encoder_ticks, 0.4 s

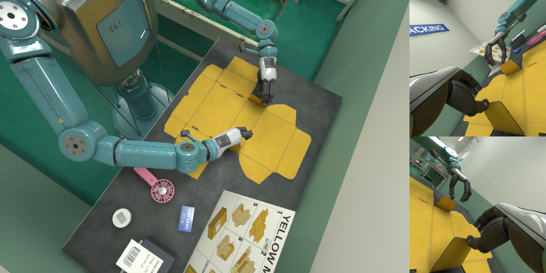R joints 56 30 -52 69 104 -34 -57, 636 -97 892, 30 43 -85, 48 70 53, 28, tips 21 31 122, 21 75 125, 4 74 125. L joints 46 19 -26 70 81 -49 -55, 636 98 893, 30 -43 -85, -49 69 -53, 29, tips 21 -31 122, 21 -75 125, 4 -74 125. Torso joints 294. Base. Camera 635 -367 1581, -14 30 -94, 86 51 4
2685,2389,1457,2837,3231,1663,1399,28,21,31,122,21,75,125,4,74,125,2571,2264,1756,2844,2974,1491,1420,29,21,-31,122,21,-75,125,4,-74,125,294,0,0,2048

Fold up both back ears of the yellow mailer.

2655,2301,1459,2763,3218,1702,1338,41,16,18,125,21,75,125,4,74,125,2558,2190,1739,2765,2963,1549,1352,41,15,-17,125,21,-75,125,4,-74,125,294,0,0,2048
